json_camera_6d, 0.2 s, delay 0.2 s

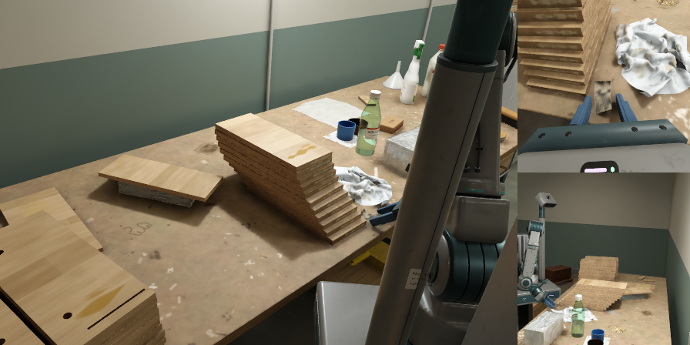R 313 115 1099, -64 35 68, 56 -39 73, 44. Camera 655, 4 -86 -50
{"arm": {"position": [0.313, 0.115, 1.099], "rotation": [-0.517, -0.854, -0.055, 0.563, -0.389, 0.729], "gripper": 0.044}}

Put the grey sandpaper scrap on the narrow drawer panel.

{"arm": {"position": [0.314, 0.114, 1.099], "rotation": [-0.518, -0.854, -0.050, 0.564, -0.385, 0.731], "gripper": 0.004}}
